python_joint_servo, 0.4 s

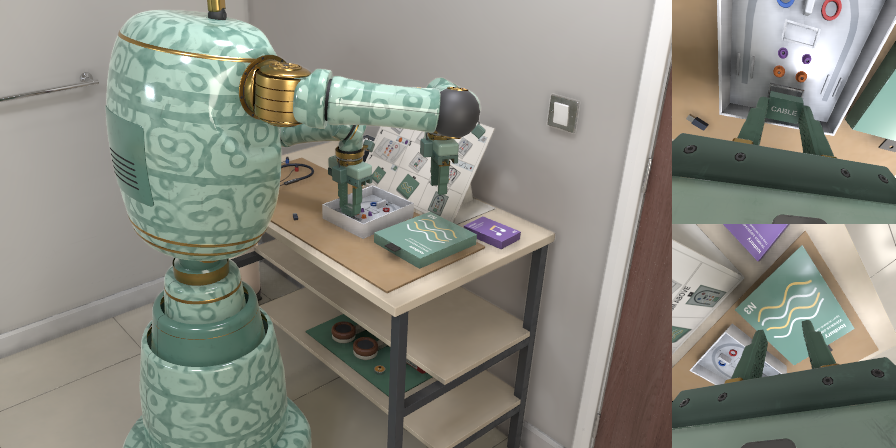R joints 94 47 -98 99 111 -94 -71, 509 -241 150, 0 -1 -100, -46 -89 0, 43. L joints 50 -1 -68 91 86 -133 -55, 392 -56 62, 1 0 -100, 6 -100 0, 37. Torso joints 274. Base. Camera -641 -1323 844, 55 70 -45, 79 -62 -1
right.servo_j([1.634, 0.815, -1.704, 1.732, 1.942, -1.644, -1.236])
right.gripper.move(0.043)
left.servo_j([0.869, -0.013, -1.178, 1.585, 1.495, -2.323, -0.954])
left.gripper.move(0.037)
torso.move(0.274)
base.move(0.000, 0.000, 0.000)

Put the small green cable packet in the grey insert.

left.servo_j([0.864, -0.012, -1.179, 1.583, 1.483, -2.313, -0.962])
left.gripper.move(0.036)
